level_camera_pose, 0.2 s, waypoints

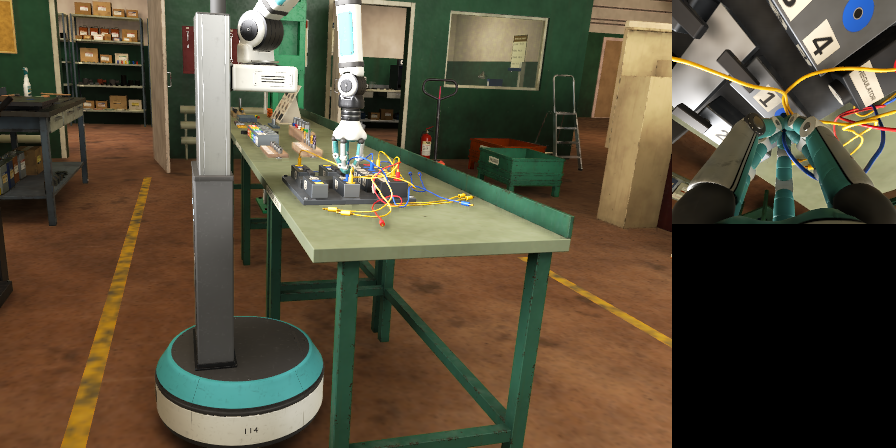R 51 301 1751, 0 100 0, 21 0 -98, 4, tips 0 -10 147, 10 -3 148, 6 8 147, -5 8 148, -9 -3 148. Base. Camera 1259, 1 26 96, 100 -4 0
R513575688500600500521500402004t500500500i500500500m500500500r500500500l500500500 B500500500

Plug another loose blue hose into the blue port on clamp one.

R512577688500600500521500402019t500492500i506498501m504506501r495505501l494498501
